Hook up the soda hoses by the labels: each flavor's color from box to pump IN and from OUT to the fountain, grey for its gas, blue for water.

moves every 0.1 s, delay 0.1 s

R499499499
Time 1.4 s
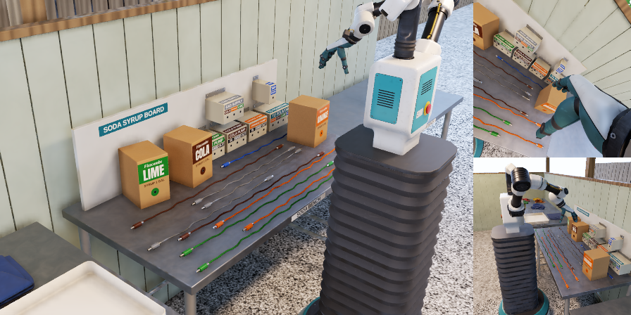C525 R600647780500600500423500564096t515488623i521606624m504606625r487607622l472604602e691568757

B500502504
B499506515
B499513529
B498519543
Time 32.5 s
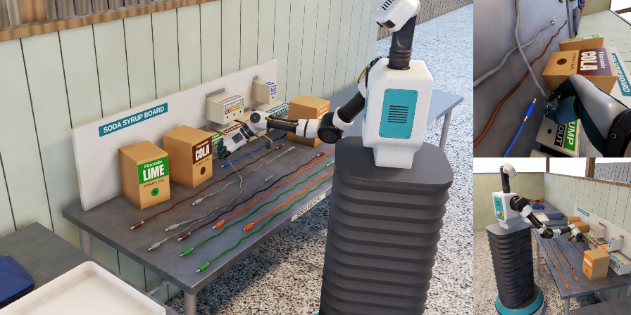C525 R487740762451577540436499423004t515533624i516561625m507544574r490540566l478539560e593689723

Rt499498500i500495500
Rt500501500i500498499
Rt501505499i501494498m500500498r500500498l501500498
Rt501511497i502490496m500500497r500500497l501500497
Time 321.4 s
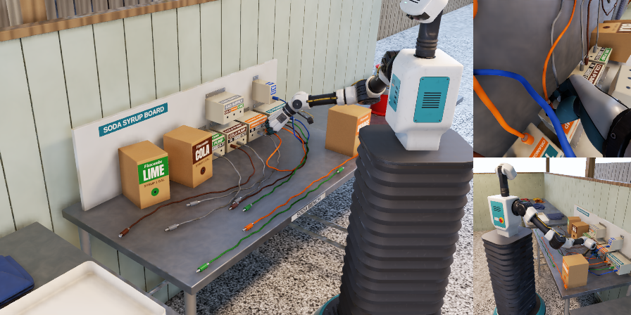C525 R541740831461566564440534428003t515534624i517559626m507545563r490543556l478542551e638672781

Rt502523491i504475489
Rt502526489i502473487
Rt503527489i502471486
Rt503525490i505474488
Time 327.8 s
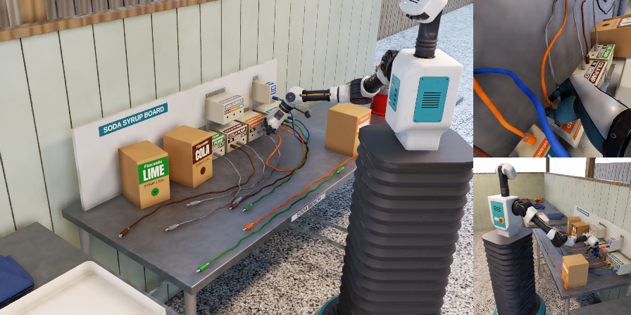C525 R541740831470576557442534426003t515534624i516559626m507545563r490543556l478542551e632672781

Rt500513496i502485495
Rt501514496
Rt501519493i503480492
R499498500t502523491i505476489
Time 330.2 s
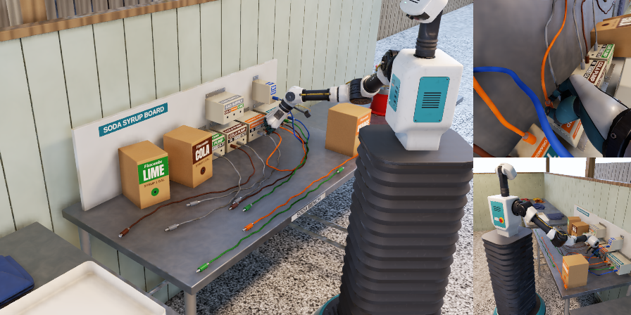C525 R541739831470576557442534426002t515535623i517559625m507545563r490543556l478542551e631672781

R499500501
R500499500
R499498500
hold
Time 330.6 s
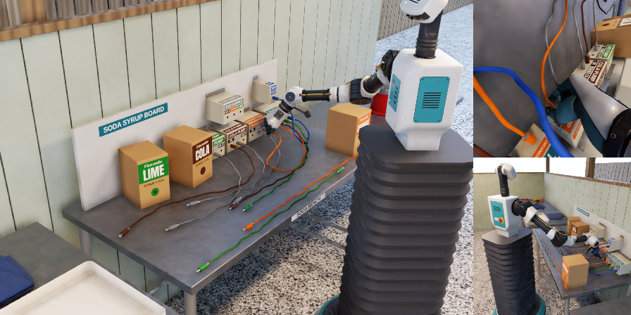C525 R541740831470576557442534425002t515535623i517559625m507545563r490543556l478542551e631672781

R498498501
hold
hold
R499500500
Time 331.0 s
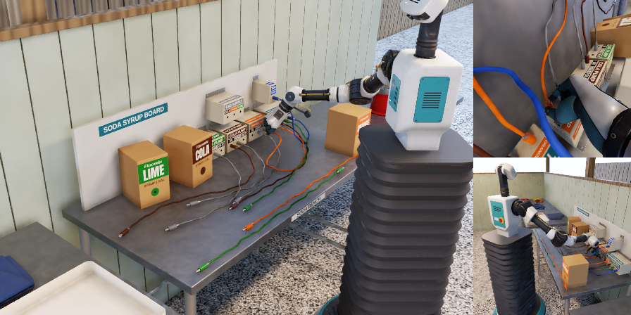C525 R541739831470576557442534425002t515535623i517559625m507545563r490543556l478542551e631672781

R499499499
R498498500
hold
hold
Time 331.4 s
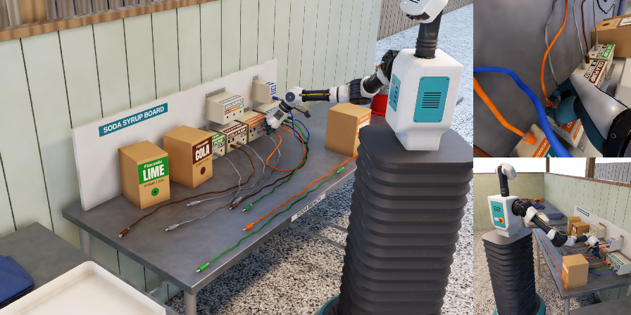C525 R541740831470576557442534426002t515535624i517558625m507545563r490543556l478542551e631672781

hold
R498499500
R498499498
hold
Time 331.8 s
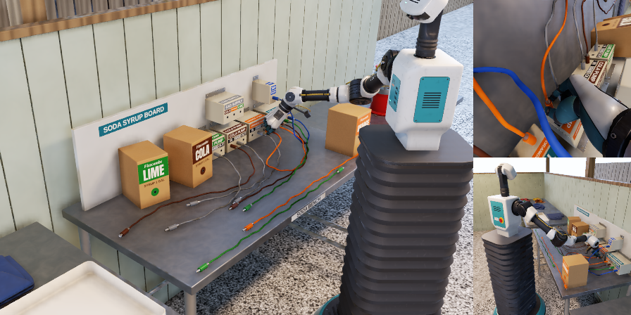C525 R541740831470576558442534426002t515534624i517558625m507545563r490543556l478542551e631672780

R499499498
R500498498
R499497499
R500496498
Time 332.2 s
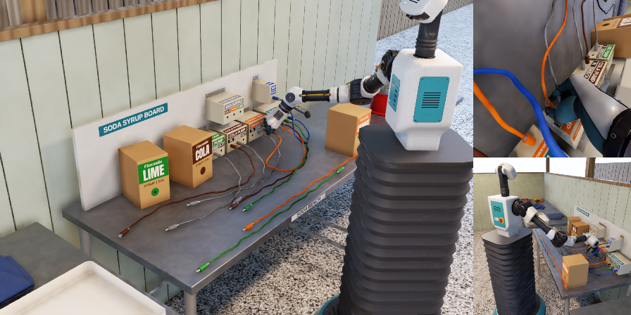C525 R540740831470576558442534426002t515534624i516558625m507545563r490543556l478542551e631672781

R501496498
R501497500t502527489i505473487
R500498501t502519493i503480492l501500500
R499498500t501513496i502486495
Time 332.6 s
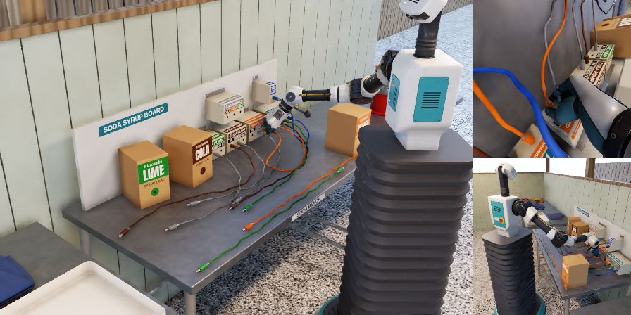C525 R540739831470576558442534426003t514534624i516559625m507545563r490543556l478542551e631672781

R498498500
R498498500
R498498501t501515495i503484494
Rt501519493i503481492
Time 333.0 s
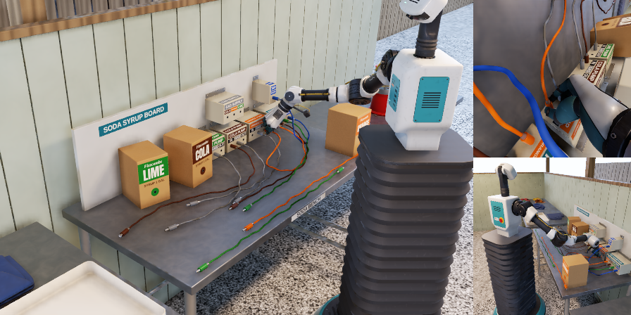C525 R540739831470576557442534426003t515534624i516559626m507545563r490543556l478542551e630672780

R498498501t501522492i504478491
R498498501t502525490i505475489
R498498501t502527488i506472487
R497498501t502530486i506470484
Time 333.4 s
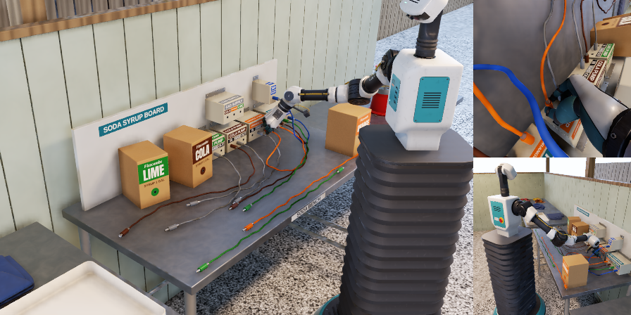C525 R540739832470576557442534425003t515534624i516559625m507545563r490543556l478542551e629672780

hold
R498498501t502529487
hold
hold
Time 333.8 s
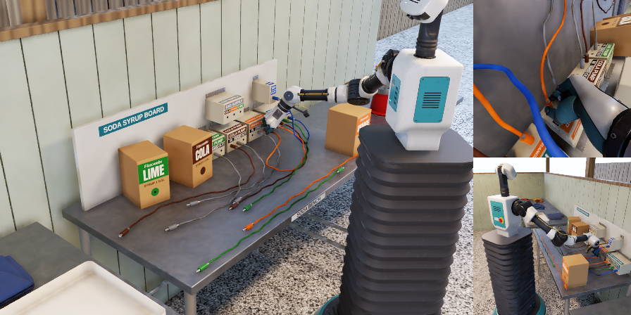C525 R539739832470576557442534425002t516535624i516559625m507545563r490543556l478542551e629672780

R500498499500500500500
hold
R499499499
hold
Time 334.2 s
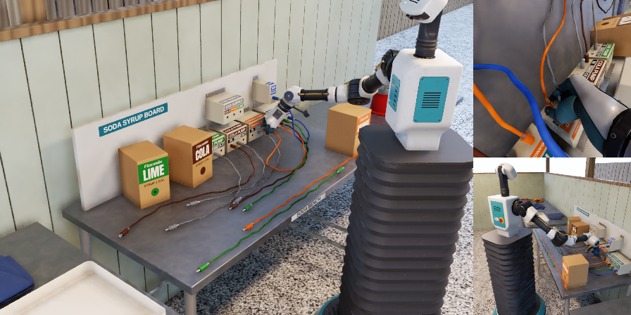C525 R539739832471577557442534425002t515535624i516559625m507545563r490543556l478542551e629672780

hold
R502498497
R504498495
R505499494t501525490i505473488
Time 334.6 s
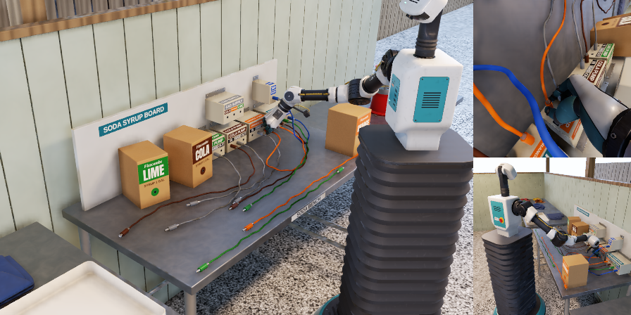C525 R540739831470576557442534426002t515535624i516559625m507545563r490543556l478542551e631672781

R505498494t501521492i504478491
Rt500513496i502485495
Rt501511496i503486495
hold
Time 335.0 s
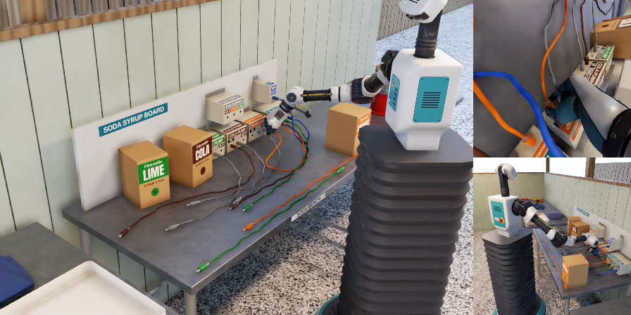C525 R541739830470576557442534425003t514534624i516559626m507545563r490543556l478542551e633671781

hold
hold
R502500499504499504500
R504500499506499507500
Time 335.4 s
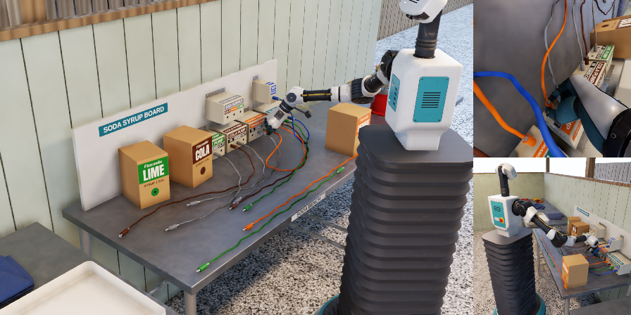C525 R541740830469575559442534426003t514534623i517559626m507545563r490543556l478542551e634671782

R503499499505499506500t501514496i501485495
R500498500t501512496i501486495
R498498501
R497498501
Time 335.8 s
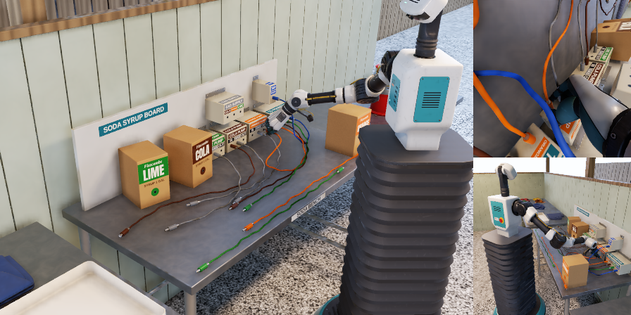C525 R541740831464570562441534427003t514534624i516559626m507545563r490543556l478542551e637671782

R497498500
hold
R499498500t501514496i503485495
Rt501517495i503482493
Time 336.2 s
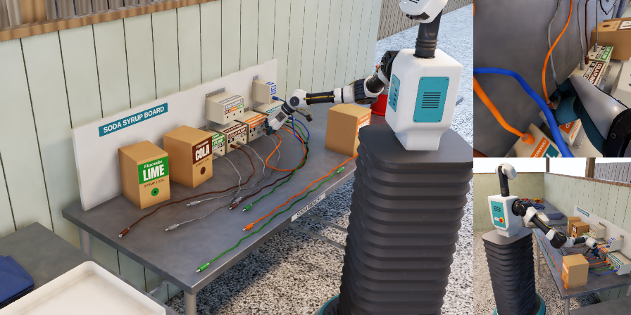C525 R541740831464570561441534427003t515534623i516559626m507545563r490543556l478542551e636672781

Rt501520493i504479491
Rt501522492i504476490
R500498499t502526489i504472486
R503498496t502523491i501475489
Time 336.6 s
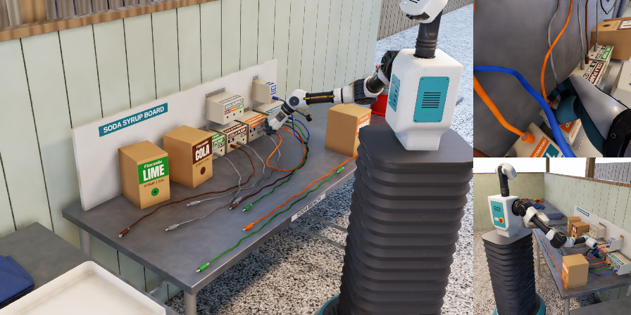C525 R541740831464570561441534427003t514534624i517559626m507545563r490543556l478542551e636672781

R505498495t503521492i503477490
R504498496t503513496i503486495
Rt503512496i502487495
hold
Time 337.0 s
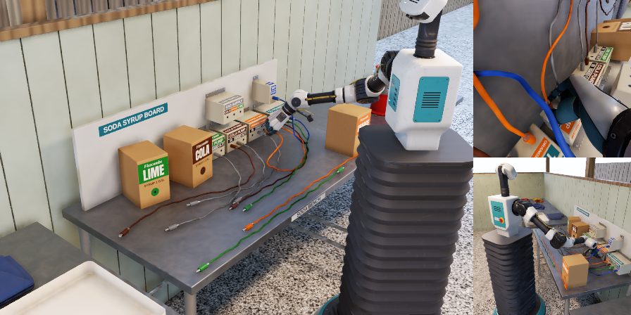C525 R542740830464570561441534427003t514534624i518559626m507545563r490543556l478542551e638671782

hold
hold
R501499499
R500500499
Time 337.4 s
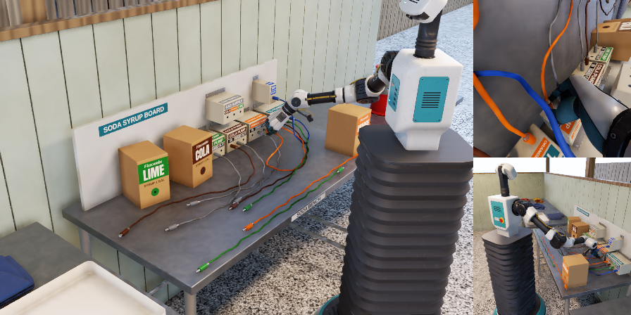C525 R542740831464570561441534427003t515534624i517559626m507545563r490543556l478542551e638671782

R499500500
R498498501
R498498501
R498498500
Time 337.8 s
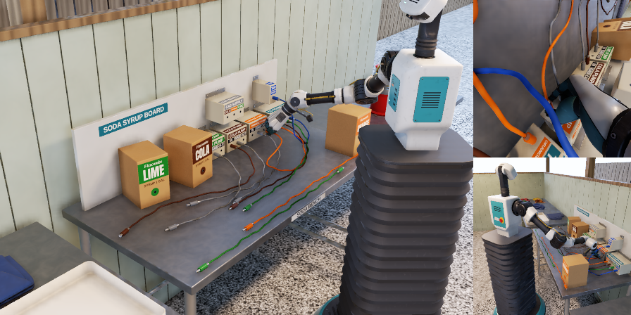C525 R541740831464570561441534427003t515534624i517559626m507545563r490543556l478542551e636672781

hold
Rt502515495i502484494
Rt502518494i502481493
Rt503521493i503478491
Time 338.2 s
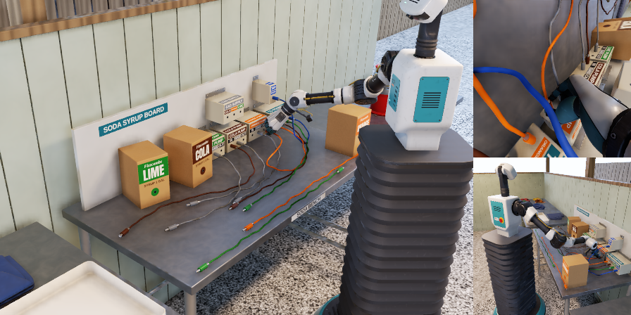C525 R541740831464570561441534427003t516534624i517559626m507545563r490543556l478542551e636672781

R500498499t503525490i504474488
R502498497t503527488i503471485
R505498495t503519493i498478490
Rt504517494i502481492
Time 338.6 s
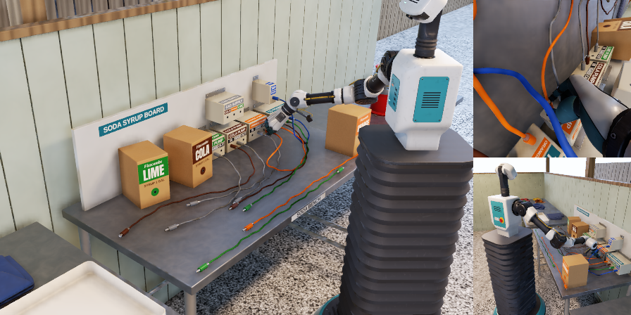C525 R541740831464570561441534427002t514535624i518559626m507545563r490543556l478542551e637672782

Rt503511496i499486495
R501498498t505511496
Rt504513496i502487496
Rt502513496
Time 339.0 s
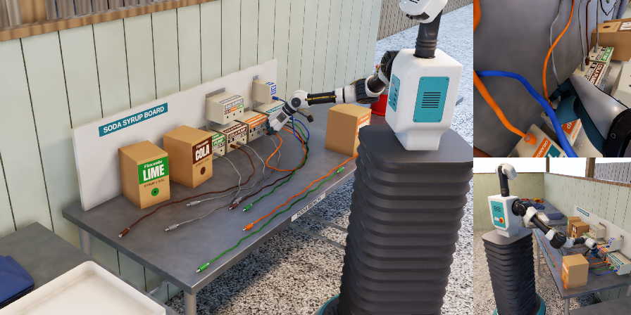C525 R542740831464570561441534427004t517533624i516559626m507545563r490543556l478542551e638671782

hold
hold
R501498500t499512496i502486495
R501499501
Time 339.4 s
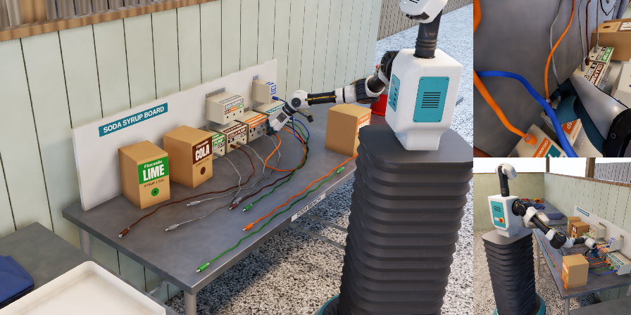C525 R542740831464570561441534427003t518534624i516559626m507545563r490543556l478542551e638671782

R500499502
R499499501
R498498500
R498498500
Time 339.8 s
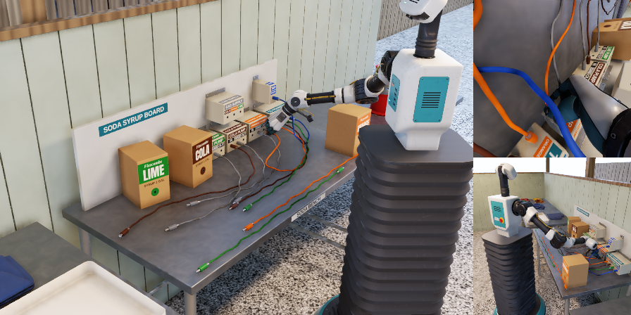C525 R541741832464570561441534427003t517534624i516559626m507545563r490543556l478542551e636672782

R499498500
Rt499513496i503485494
Rt498516495i503482493
Rt499519493i504479491
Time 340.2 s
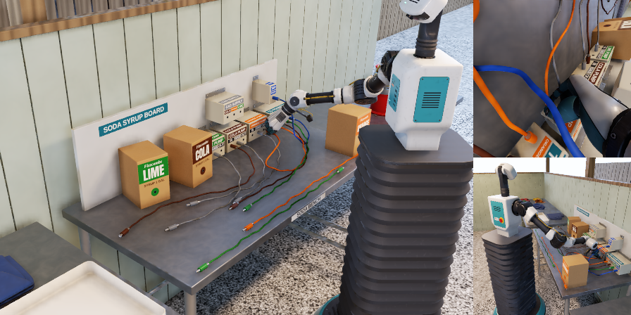C525 R541741832464570561441534427003t517534624i516559625m507545563r490543556l478542551e636672781

Rt499523491i504475489
R502498497t500526489i505473487
R504498495t500527488i504471486
Rt502521492i502477490
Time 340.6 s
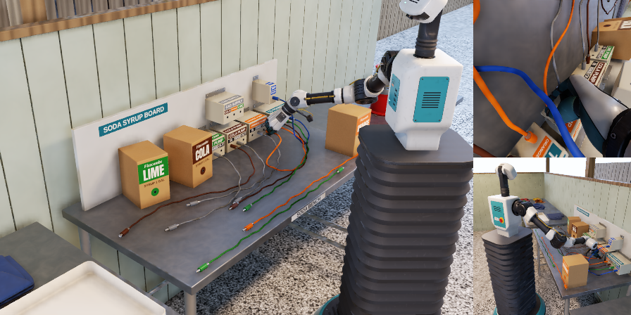C525 R542741832464570561441534427002t513535623i517559626m507545563r490543556l478542551e637672782

R502498497t503513496i502485494
Rt503511497i502486495
hold
hold
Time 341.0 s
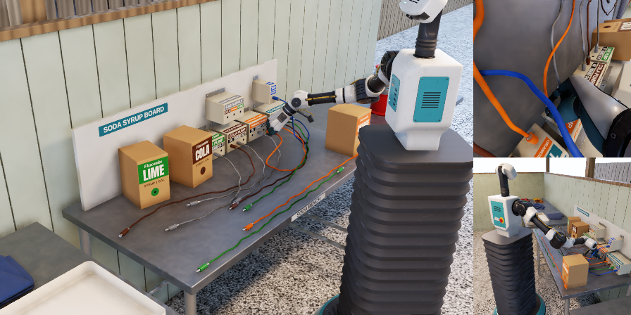C525 R542741831464570561441534427004t514533624i516559625m507545563r490543556l478542551e638671782

R499498498
R498499498
R498499498
R498499499
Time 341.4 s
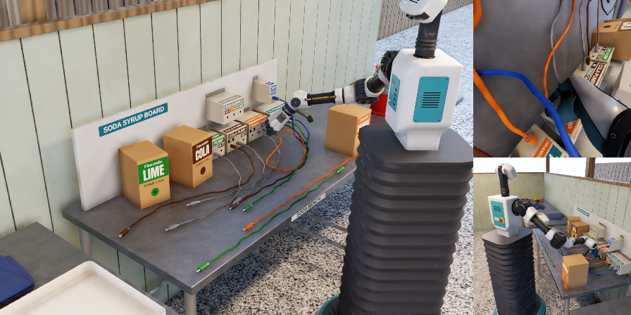C525 R542741831464570561441534427004t514533624i516559625m507545563r490543556l478542551e637672782

R498498500
R498498501
hold
Rt501516494i503484494
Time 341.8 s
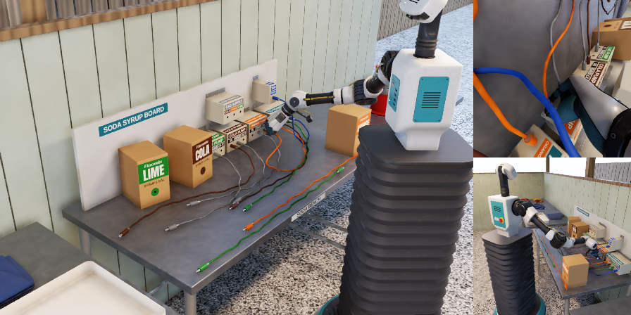C525 R541741831464571561441534427004t515533624i516559625m507545563r490543556l478542551e635673781

Rt501519493i503481493
Rt502522492i504479491
Rt503525490i505474488
R499496500t503528488i505472486
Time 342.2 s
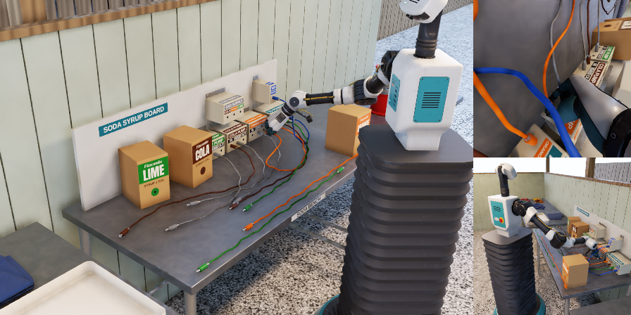C525 R541741832464570561441534427003t515534624i517559626m507545563r490543556l478542551e635673781

R499494501t502525490i503474488
R498493502500499500500t503527488i504472486
R497493502500498499500
R496494503500497499500
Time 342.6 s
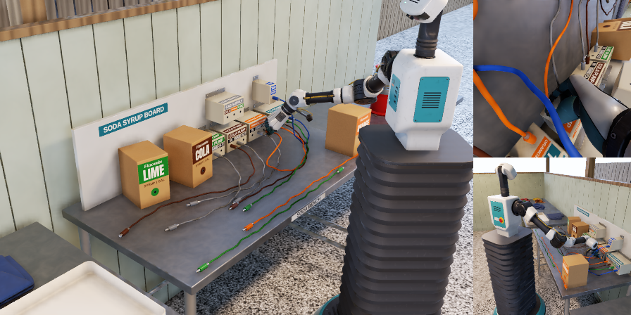C525 R541740832464571561442534426002t515535624i517559626m507545563r490543556l478542551e635672781

R495495504500497500500
R494496505500498500500
R493496506
R493497505501499501500
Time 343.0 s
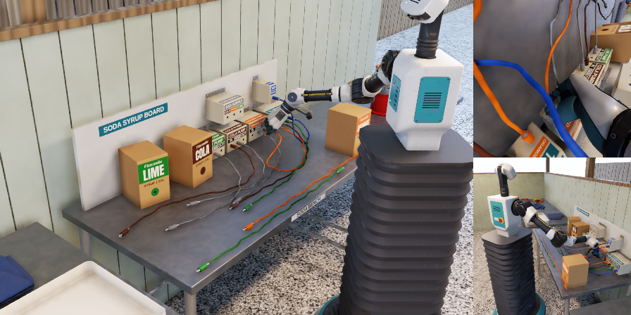C525 R540739832463573558445534424002t518535623i517559626m507545563r490543556l478542551e632671781

hold
R495497504
hold
hold
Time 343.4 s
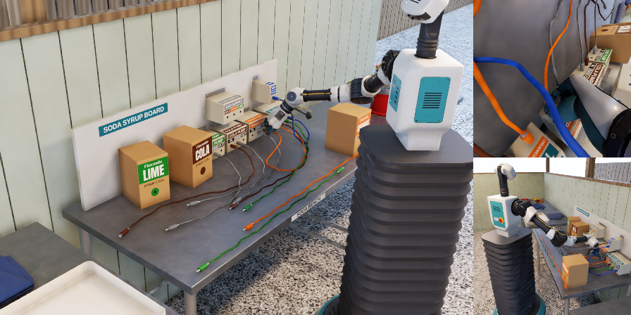C525 R540739832463573558445533423002t519536623i517560626m507545563r490543556l478542551e631671781

R497499502
R500500499
R500500498t498525489i504470485
hold
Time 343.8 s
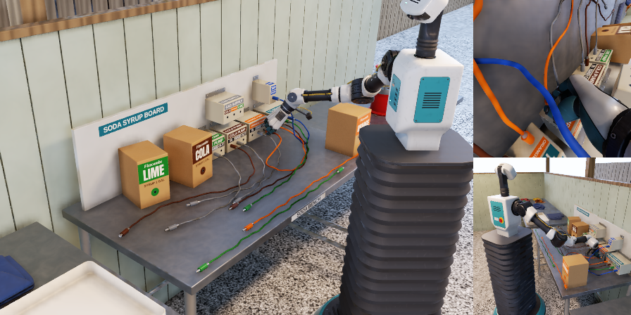C525 R540740832463572558445534423002t518536623i517560626m507545563r490543556l478542551e633671781

R499498499
hold
R500498498500500500500
hold
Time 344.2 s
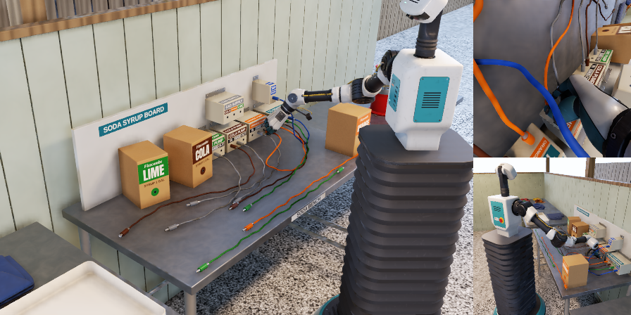C525 R540740832462572559445534423002t518535623i516559626m507545563r490543556l478542551e633671781

hold
hold
hold
Rt499519492i504477490
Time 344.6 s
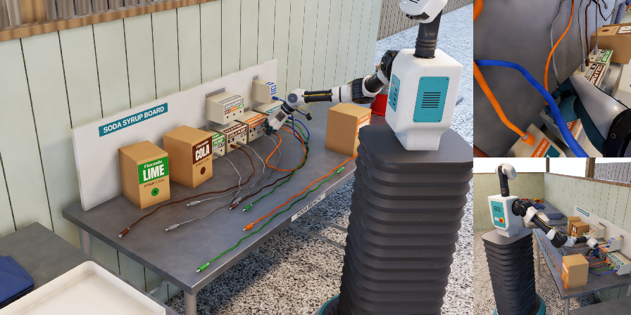C525 R540740832463572558445534423002t517535623i516559626m507545563r490543556l478542551e634671781

Rt499507498i501492498
Rt500499500i500501500
Rt500497500i500503500
Rt500497500i500503500
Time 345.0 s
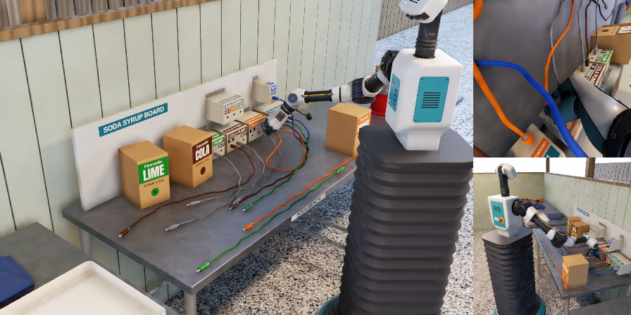C525 R540740832462572558445534423005t518533623i515562626m507545563r490543556l478542551e634671781

hold
Rt500499500
R503498496501502500500t500499500
R506498493502503501500
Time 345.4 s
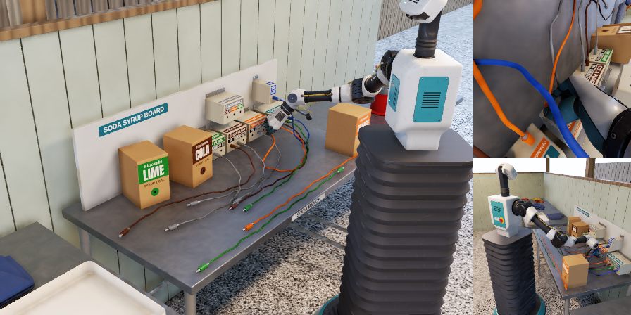C525 R541740832463572559444534424009t518531623i515564626m507545563r490543556l478542551e634671782

R508498492502504501500
R507498492501504501500t499500500i500501499m500500502r500499502l500499501
R504498494t498499501m500499507r500498506l501498505
Rm500499505r500498504l500499504
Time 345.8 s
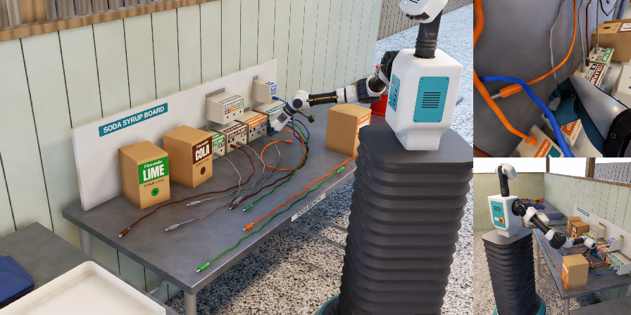C525 R543740829465570562440534427009t517531623i516564625m507545564r490542557l478541551e639671782

R500498499m499499507r500497504l500499503
Rm499499505r500498504l501498503
Rt499500500m499500505l501498503
hold
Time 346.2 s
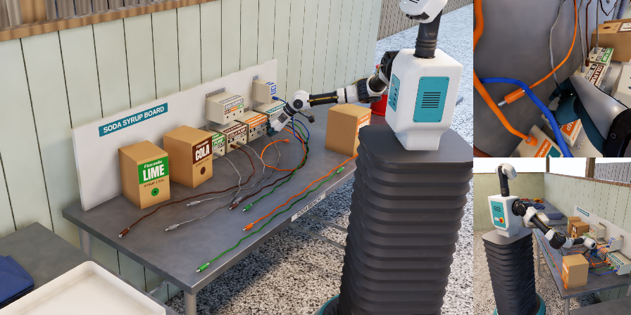C525 R543740829465570562440534427010t516530624i516565625m506543572r490539564l479538557e640671782

Rt500505500i500496500m500500502r500501503l500501503
R501498499t500505500r500501502l500501502
Rt500505500m500500501
Rt500504500i500496500
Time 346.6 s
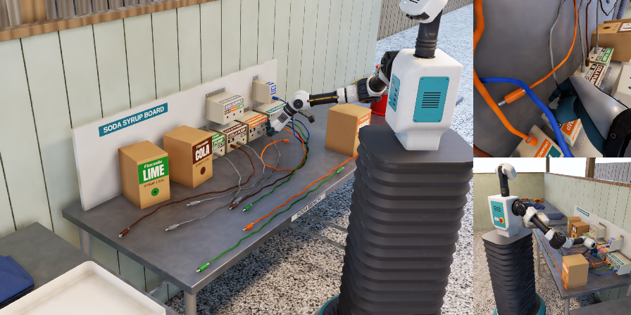C525 R543740829465570562440534427004t515534624i516562625m506543574r490540566l479539559e640671782

Rt500504500i500496500
Rt499504500i500496500
Rt499504500i500496500
Rt500504500i501496500
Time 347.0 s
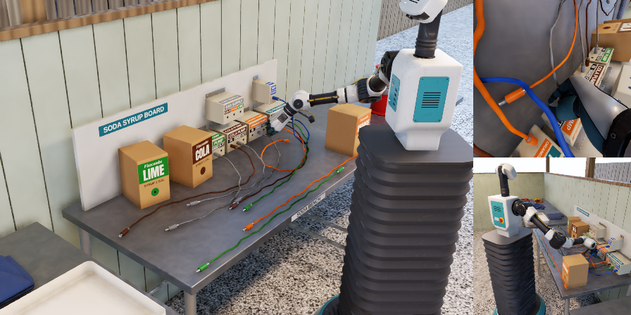C525 R543740829465570562440534427000t515539624i516557625m506543574r490540566l479539560e640671783

Rt500505500i500496500
Ri500495500
Rt500501500i500496500
Rt501506498i501494498m500500499r500500499l500500499
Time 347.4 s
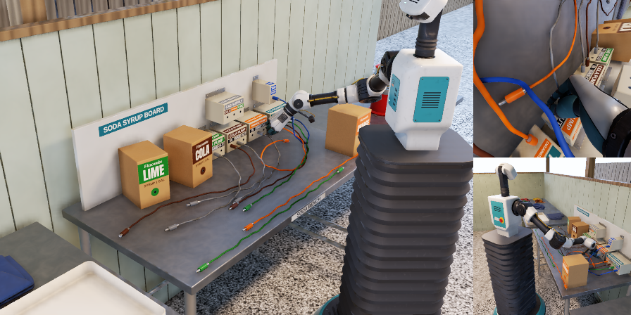C525 R543740829465570562440534427000t515541625i516554626m506543574r490540566l479539560e640671783

Rm500500497r500500497l500500498
Ri501495498l501500497
Rm500500497r500500497
R502493495500502500500t500504499i500496499r500500499
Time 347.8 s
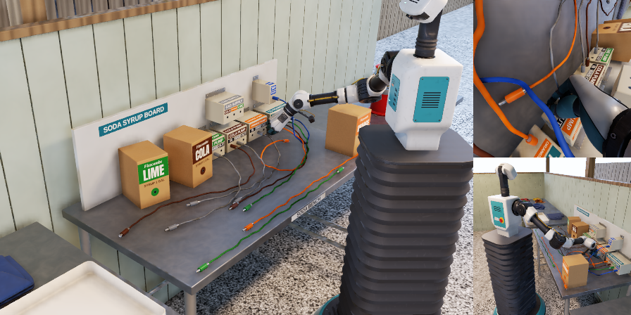C525 R543740829465570562440534427000t515542624i516553626m506544571r490540563l479539557e640671783

R503484490499506501500t500497500i500502500m500500501r500500501l500500501
R503481487497511503500t500489500i499509500m500500502r500500502l500500502
R502485489496515504500t500487500i499511500r500500502
R501490492496517504500m500500502r500500502l500500502
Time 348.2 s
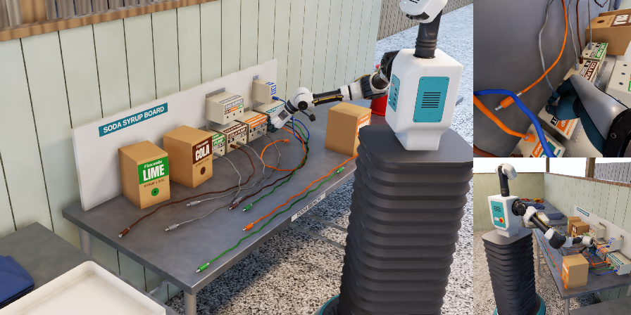C525 R545735825472572564429530436003t515534625i516560626m506544573r490540564l479539558e645667785

R499492493496518504500i499505500
R499493493495518504500
R500493492495518505500
R500492492496519505500
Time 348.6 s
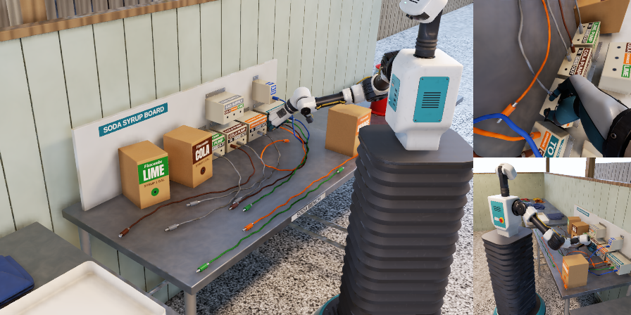C525 R545732823483574565415522452010t515529625i515564626m506544574r490540566l479539559e646669784

R501493493496518504500
R500493493496518504500
R500493493496518504500
R500494492495518504500
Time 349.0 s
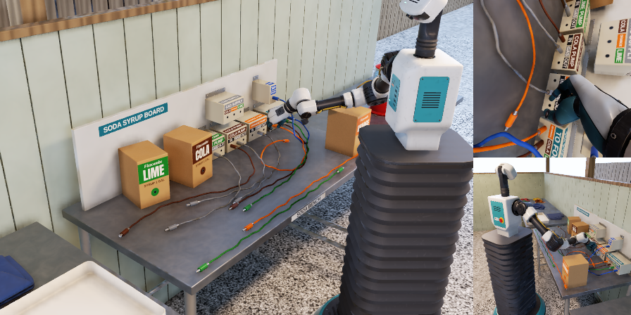C525 R545730821496578563404514476010t515529625i515564626m506544574r490540566l479539560e647673781

R500494492495518504500
R501495492496518504500
R502496493496518504500
R503498493496518504500
